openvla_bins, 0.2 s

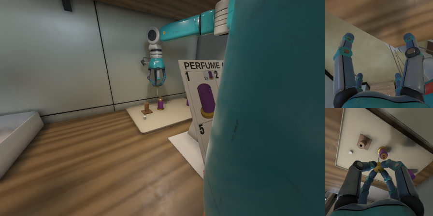R -28 -128 576, 1 92 39, 98 -9 20, 17, tips 0 -15 122, 15 0 122, 0 15 123, -15 0 122. L -277 107 -11, 0 92 39, 51 -33 80, 126, tips 0 73 123, 73 0 123, 0 -73 123, -73 0 123. Base. Head -60 23. Camera 260, 0 -92 -39

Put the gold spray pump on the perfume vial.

136 128 133 128 72 104 4 128 128 128 128 128 128 128 128 128 128 128 128 128 128 128 128 128 128 255 128 128 128 128 128 128 128 128 128 128 128 128 128 128 128 128 128
